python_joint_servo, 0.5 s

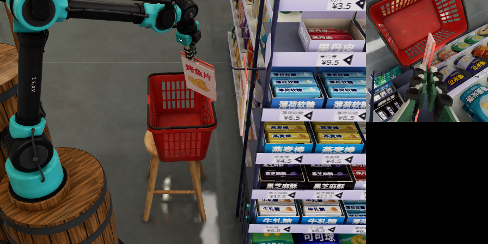R joints -80 16 109 14 73 67, 264 629 1001, -18 33 -93, -16 92 36, 2. Camera 1248 -364 1826, -56 54 -63, 70 72 -1
arm.servo_j([-1.400, 0.272, 1.908, 0.251, 1.272, 1.165])
arm.gripper.move(0.002)

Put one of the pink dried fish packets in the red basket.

arm.servo_j([-1.464, 0.330, 2.030, 0.380, 1.227, 0.840])
arm.gripper.move(0.000)
